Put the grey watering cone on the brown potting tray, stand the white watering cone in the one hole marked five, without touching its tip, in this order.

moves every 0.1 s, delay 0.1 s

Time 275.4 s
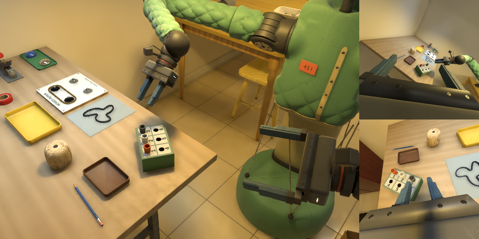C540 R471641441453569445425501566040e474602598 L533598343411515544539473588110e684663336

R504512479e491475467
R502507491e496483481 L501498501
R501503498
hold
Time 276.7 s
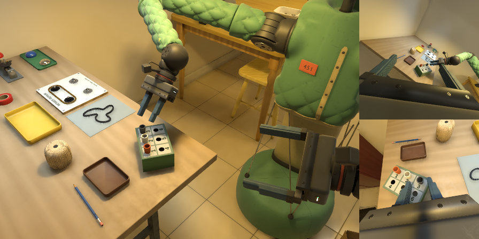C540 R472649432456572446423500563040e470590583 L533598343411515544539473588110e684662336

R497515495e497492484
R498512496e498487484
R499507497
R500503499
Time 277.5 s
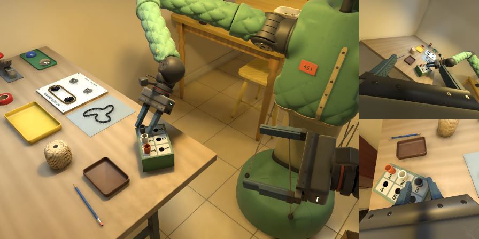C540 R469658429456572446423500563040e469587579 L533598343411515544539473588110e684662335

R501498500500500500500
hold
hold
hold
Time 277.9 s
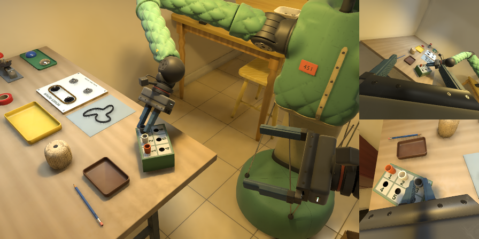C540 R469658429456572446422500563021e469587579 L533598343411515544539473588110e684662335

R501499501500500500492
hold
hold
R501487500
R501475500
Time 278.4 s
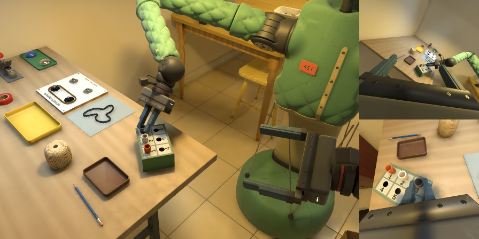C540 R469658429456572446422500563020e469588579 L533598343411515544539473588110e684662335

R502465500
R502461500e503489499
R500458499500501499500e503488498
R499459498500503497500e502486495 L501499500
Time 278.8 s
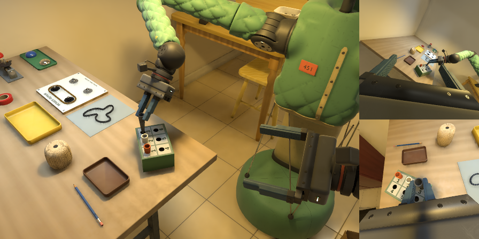C540 R469643429456572446422500563020e470584581 L533598343411515544539473588110e684662335

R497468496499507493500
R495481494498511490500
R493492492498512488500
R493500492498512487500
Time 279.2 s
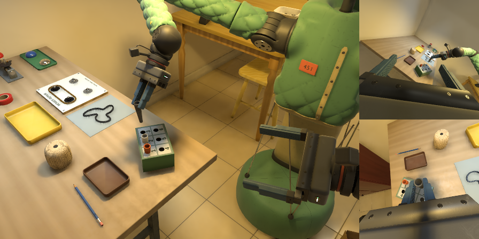C540 R467632427459576450431510572020e471579579 L533598343411515544539473588110e684662336

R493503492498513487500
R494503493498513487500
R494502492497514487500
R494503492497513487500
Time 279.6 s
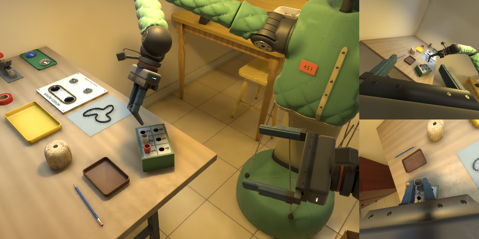C540 R463634423466582455449524583020e471575574 L533598343411515544539473588110e684662336

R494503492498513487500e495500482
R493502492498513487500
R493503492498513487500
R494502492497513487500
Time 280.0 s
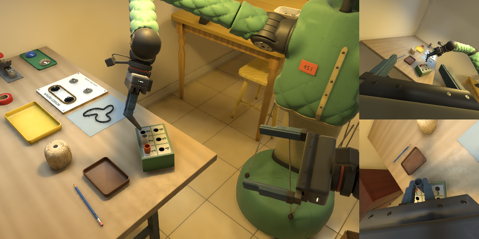C540 R460636419474587458472535589020e469575569 L533598343411515544539473588110e684662336

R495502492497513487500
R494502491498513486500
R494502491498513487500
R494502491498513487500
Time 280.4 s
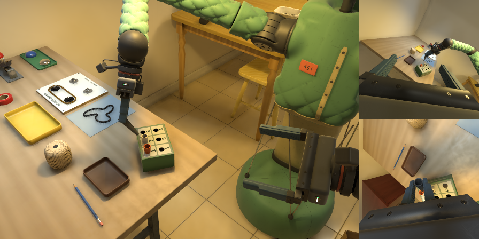C540 R457638416484590459498541591020e469575565 L533598343411515544539473588110e684662335

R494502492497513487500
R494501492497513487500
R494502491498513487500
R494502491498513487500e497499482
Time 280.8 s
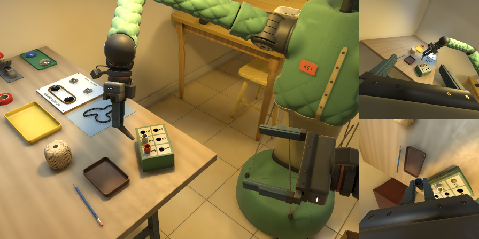C540 R454640412493590458523543587020e468575562 L533598343411515544539473588110e684662335

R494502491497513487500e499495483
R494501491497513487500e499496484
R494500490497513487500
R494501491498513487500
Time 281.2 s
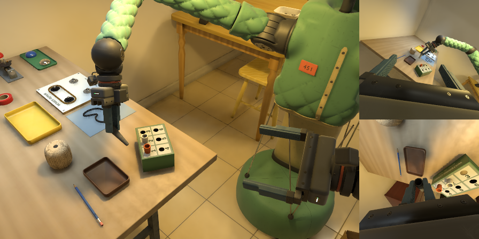C540 R451641408502589455548538579020e467574558 L533598343411515544539473588110e684662335

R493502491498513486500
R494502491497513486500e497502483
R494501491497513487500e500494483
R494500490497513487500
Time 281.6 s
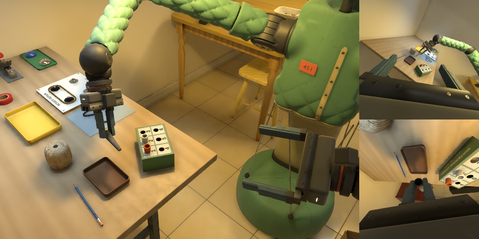C540 R447643403512586451569529566020e467575554 L533598343411515544539473588110e684662335

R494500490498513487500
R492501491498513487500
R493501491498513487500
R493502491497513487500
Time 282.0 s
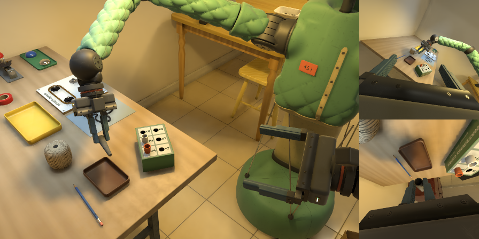C540 R444644399518582445585515551020e466575551 L533598343411515544539473588110e684662335

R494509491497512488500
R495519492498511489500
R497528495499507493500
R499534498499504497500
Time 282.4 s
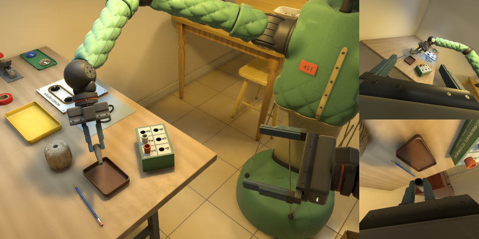C540 R441650395522577440593501536020e465579549 L533598343411515544539473588110e684662335

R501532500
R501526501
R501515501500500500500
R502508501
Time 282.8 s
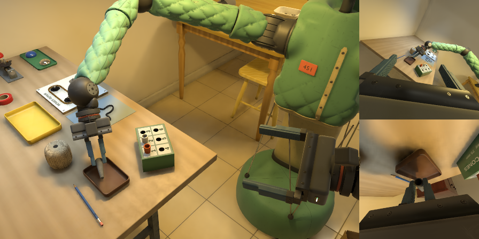C540 R440663395522576439594500534020e463585547 L533598343411515544539473588110e684662335

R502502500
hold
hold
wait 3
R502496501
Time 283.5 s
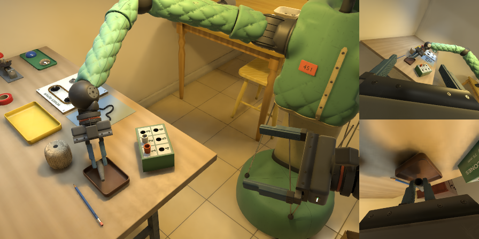C540 R441665395522576439594500534020e463586546 L533598343411515544539473588110e684662335

hold
hold
hold
R502501500503500501500
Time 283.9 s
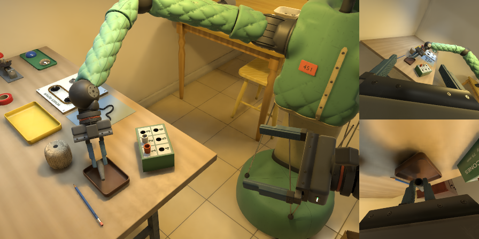C540 R441664395522576439594500534020e463586547 L533598343411515544539473588110e684662335

R502505500506500502500
R502508499508500503500
R501509499508500503500
R501510500506500503500
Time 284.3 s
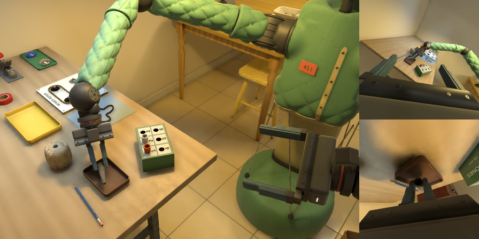C540 R441668395520582446594500534020e463583543 L533598343411515544539473588110e684662335

R501510500504500502500
R501508501
R501503501
R502500501
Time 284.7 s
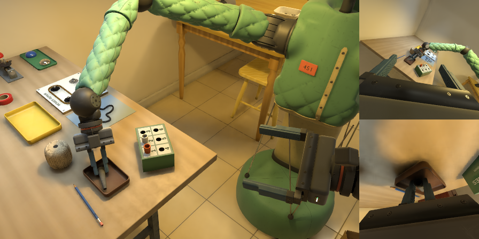C540 R441672395518584450594500534020e464581538 L533598343411515544539473588110e684662335

R502499500
hold
hold
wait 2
R501498500501500500511
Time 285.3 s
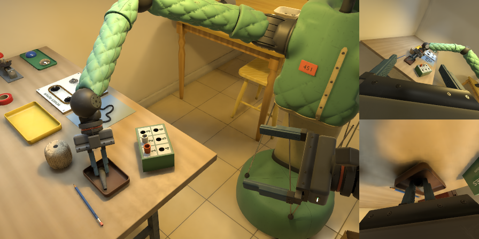C540 R441672395518584449594500534020e463582538 L533598343411515544539473588110e684662335

hold
hold
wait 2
R502498501
hold
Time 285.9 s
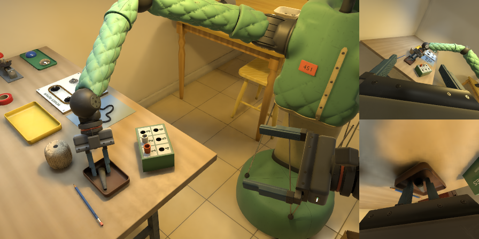C540 R441672395518585450594499534031e463581538 L533598343411515544539473588110e684662335

hold
hold
R501485500
R502472501500499501500
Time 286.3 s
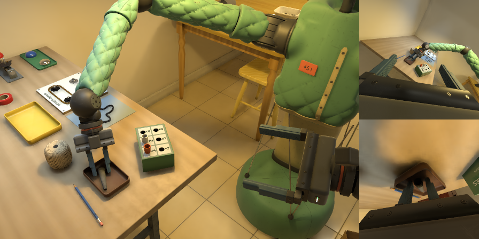C540 R441672395518585450594499534031e463581538 L533598343411515544539473588110e684662335

R504462502500496502500
R506461504500492504500
R508471506501488506500
R510485508501485508500
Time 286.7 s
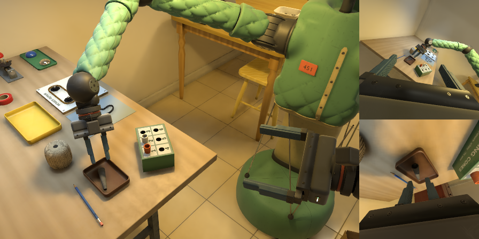C540 R442658396519585451591504541031e465577541 L533598343411515544539473588110e684662335

R511492508501483508500
R512493508501483508500
R512493508502483509500
R512493508502483509500
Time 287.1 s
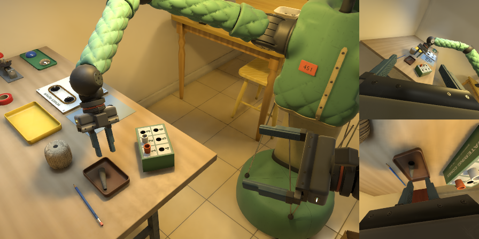C540 R447655399519589458577513562031e465576543 L533598343411515544539473588110e684662335

R512493508501483508500
R511494508501483508500e501496493
R511494508501483508500e505485489
R511492508501483508500e506482489
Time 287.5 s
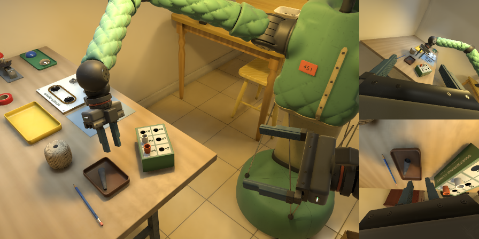C540 R451653402518592464557520580031e466574544 L533598343411515544539473588110e684662335

R511492508502483509500e503490491
R511493508502483509500e501497493
R511494508501483508500e500499494
R511494508501483508500
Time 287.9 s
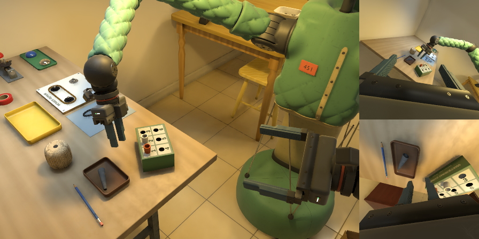C540 R455651406515594470532524592031e468568544 L533598343411515544539473588110e684662335

R511493508501483508500
R511493508501483508500
R511492508501483509500
R511492508502483509500
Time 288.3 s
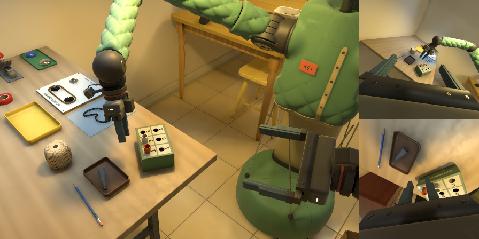C540 R459648409510596474505525597031e469566546 L533598343411515544539473588110e684662336

R510493507502483508500
R510493507501483508509
R510493508501484508500
R510493508501483509500
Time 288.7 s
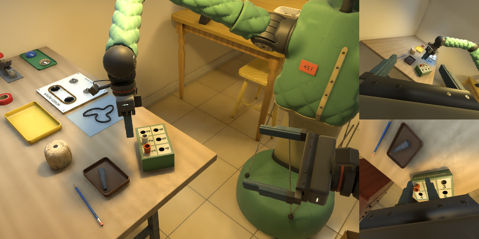C540 R463646412504597478478522595031e470564548 L533598343411515544539473588110e684662336

R511493507501483509500
R511493507501483508500
R511493507501483508500
R510493507502483509500
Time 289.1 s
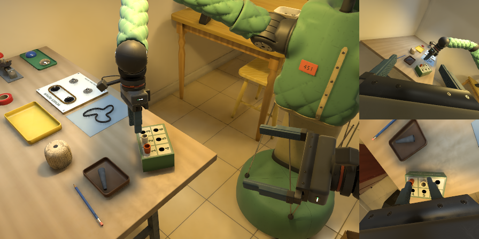C540 R467644415497598480453517586040e471563550 L533598343411515544539473588110e684662335

R510493507502483509500
R511492507501483508500
R510493507501484508500
R510495507501484508500
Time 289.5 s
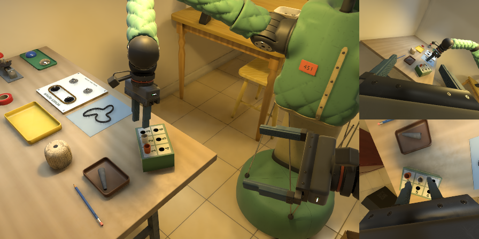C540 R471641418490597480431508572040e472561553 L533598343411515544539473588110e684662335

R508500505501487506500
R506505502501490505500
R503507501
R502506500500498501500
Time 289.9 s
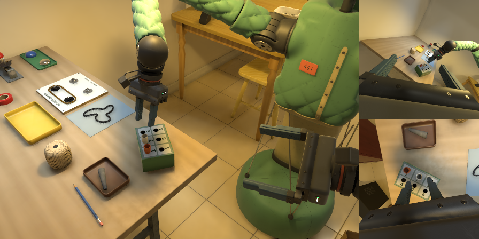C540 R473643419485597479419500558040e472561555 L533598343411515544539473588110e684662336

hold
hold
hold
hold
R501507499
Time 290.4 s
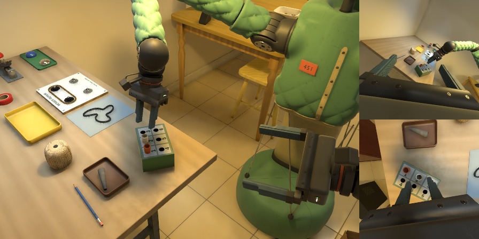C540 R473644419485597479419500558040e472561554 L533598343411515544539473588110e684662336

R500515498e495508487
R499520498
R499522498
R500519498
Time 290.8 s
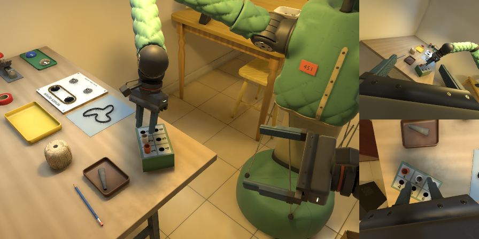C540 R473649419485597479419500558040e471564553 L533598343411515544539473588110e684662335

R501516498
R501510499
R501505500
R501501500
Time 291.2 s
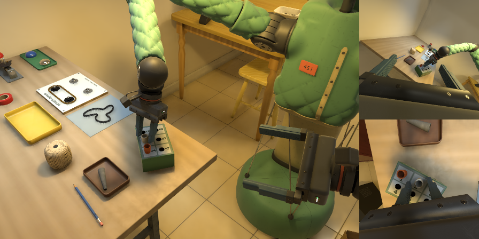C540 R472658418485597479419500558040e470565550 L533598343411515544539473588110e684662335

hold
R501498500500500500473
hold
hold
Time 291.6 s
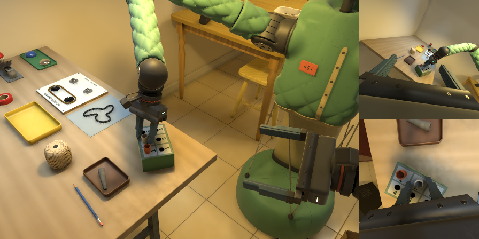C540 R472658418485597479419500558040e470565550 L533598343411515544539473588110e684662335

hold
hold
hold
R502499501500500501492
hold
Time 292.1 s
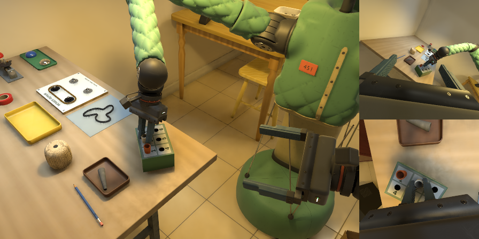C540 R472658418485597479419500558020e470565550 L533598343411515544539473588110e684662335

hold
hold
R501487500
R501475500
